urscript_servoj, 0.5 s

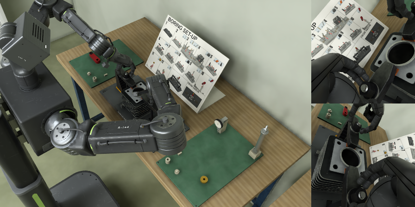R joints 114 48 -121 119 92 -37 8, 462 -99 167, -1 -3 -100, 50 87 -3, 32, tips 13 17 104, 20 61 105, 5 62 106, -8 34 54, -18 33 49. L joints 111 44 -117 128 59 -56 74, 462 90 167, -2 0 -100, -92 38 2, 31, tips 13 -17 105, 20 -61 105, 5 -61 106, -8 -34 55, -18 -33 48. Torso joints 707. Base. Camera -61 -804 1162, 40 51 -76, 79 -61 0
servoj([1.9827, 0.8455, -2.1039, 2.0742, 1.6134, -0.6463, 0.1380]) # right
rq_move(154) # right
set_thumb([0.013, 0.017, 0.104]) # right
set_index([0.020, 0.061, 0.105]) # right
set_middle([0.005, 0.062, 0.106]) # right
set_ring([-0.008, 0.034, 0.054]) # right
set_little([-0.018, 0.033, 0.049]) # right
servoj([1.9444, 0.7680, -2.0362, 2.2280, 1.0302, -0.9736, 1.2838]) # left
rq_move(157) # left
set_thumb([0.013, -0.017, 0.105]) # left
set_index([0.020, -0.061, 0.105]) # left
set_middle([0.005, -0.061, 0.106]) # left
set_ring([-0.008, -0.034, 0.055]) # left
set_little([-0.018, -0.033, 0.048]) # left
set_torso([0.707])
set_base([0.000, 0.000, 0.0000])

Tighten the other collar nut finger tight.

servoj([1.7194, 0.7864, -1.8049, 1.7642, 2.1970, -1.0385, -1.0445]) # right
set_middle([0.005, 0.062, 0.105]) # right
set_ring([-0.008, 0.034, 0.056]) # right
set_little([-0.018, 0.032, 0.050]) # right
servoj([2.0922, 0.4378, -2.1603, 2.1813, 1.1652, -1.3390, 2.1630]) # left
rq_move(156) # left
set_little([-0.018, -0.033, 0.049]) # left
set_base([0.000, 0.000, -0.0004])
